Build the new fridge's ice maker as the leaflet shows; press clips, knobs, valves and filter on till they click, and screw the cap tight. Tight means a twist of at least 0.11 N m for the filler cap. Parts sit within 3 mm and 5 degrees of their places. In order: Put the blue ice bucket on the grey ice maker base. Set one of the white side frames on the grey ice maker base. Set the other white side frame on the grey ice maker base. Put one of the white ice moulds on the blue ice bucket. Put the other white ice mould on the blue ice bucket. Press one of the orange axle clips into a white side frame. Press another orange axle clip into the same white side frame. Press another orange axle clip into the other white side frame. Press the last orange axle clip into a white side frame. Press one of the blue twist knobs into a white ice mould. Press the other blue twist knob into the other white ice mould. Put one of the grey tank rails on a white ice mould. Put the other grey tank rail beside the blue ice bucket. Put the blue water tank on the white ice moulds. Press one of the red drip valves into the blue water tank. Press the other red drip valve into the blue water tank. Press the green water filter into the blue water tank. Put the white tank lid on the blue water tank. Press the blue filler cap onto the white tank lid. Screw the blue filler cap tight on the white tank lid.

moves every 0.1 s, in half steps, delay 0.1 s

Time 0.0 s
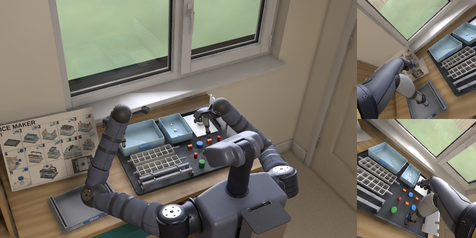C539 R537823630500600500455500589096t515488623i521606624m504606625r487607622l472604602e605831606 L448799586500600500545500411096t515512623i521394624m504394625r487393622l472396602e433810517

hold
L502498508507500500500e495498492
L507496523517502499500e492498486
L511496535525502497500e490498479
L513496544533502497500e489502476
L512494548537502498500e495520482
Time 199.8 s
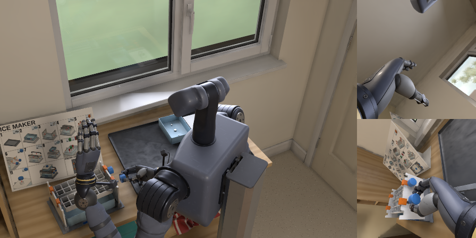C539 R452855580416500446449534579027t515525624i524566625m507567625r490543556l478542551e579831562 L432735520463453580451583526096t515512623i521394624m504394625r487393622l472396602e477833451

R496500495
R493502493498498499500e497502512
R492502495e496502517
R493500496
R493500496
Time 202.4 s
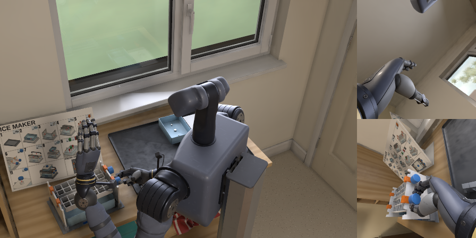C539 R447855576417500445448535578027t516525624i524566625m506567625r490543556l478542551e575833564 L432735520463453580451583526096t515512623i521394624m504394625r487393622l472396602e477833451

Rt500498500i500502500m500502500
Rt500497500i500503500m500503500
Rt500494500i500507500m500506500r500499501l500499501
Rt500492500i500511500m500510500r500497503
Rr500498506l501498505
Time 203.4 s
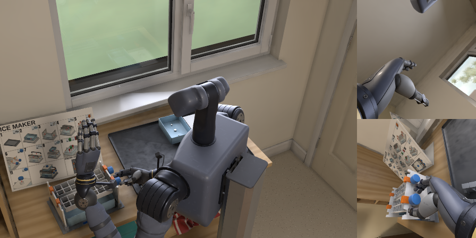C539 R447855576416500445449535578050t515514624i524579625m506579625r490540563l479539558e575833564 L432735520463453580451583526096t515512623i521394624m504394625r487393622l472396602e477833451

R519500512r500500502l500500501
R529500518r500500502
R532500520r500500502
R525498516
R512498508
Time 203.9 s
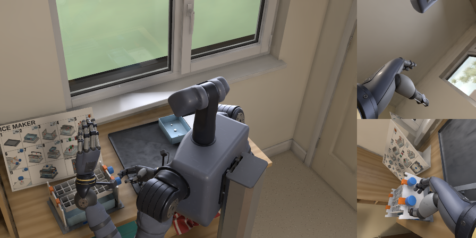C539 R453855580416500445449535578050t515514624i524579625m506579625r490540566l478539559e581830568 L432735520463453580451583526096t515512623i521394624m504394625r487393622l472396602e477833451

hold
hold
R500500500
hold
hold
R500476500t500507500i500493500m500493500
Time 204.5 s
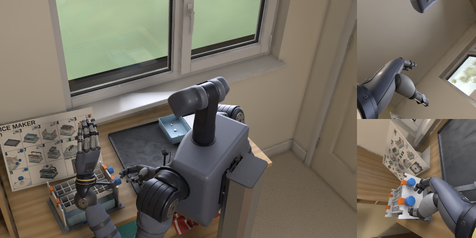C539 R454855580416500445448535578050t515514624i524579625m506579625r490540566l478539559e582830568 L432735520463453580451583526096t515512623i521394624m504394625r487393622l472396602e477833451

R498450499t500512500i500488500m500488500
R498438503506498494500t500512500i500488500m500488500
R498440511512496484500t500501500i500499500m500499500e478510434
R495456530518496476500t500499500i500498500m500498500e474510488
R489476550523498472500t500503500i500497500m500497500e474510538
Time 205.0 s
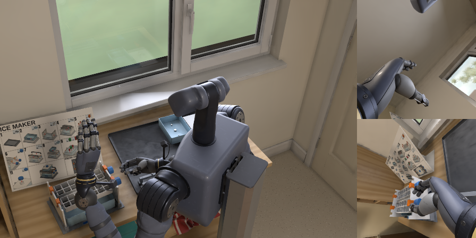C539 R453843581418507444449534579028t515525624i524568625m506568625r490540566l479539559e580831559 L432735519463453580451583526096t515512623i521394624m504394625r487393622l472396602e477833451

R486488567523498472500t500504500e468508558
R487494572523496472500t500505500e460506562
R494494569524496470500t500506499i499496499m500497499r500500499
R500494564524496470500t500502500i500499500m500499500r500501500
R512494560524496473500i500501500m500501500
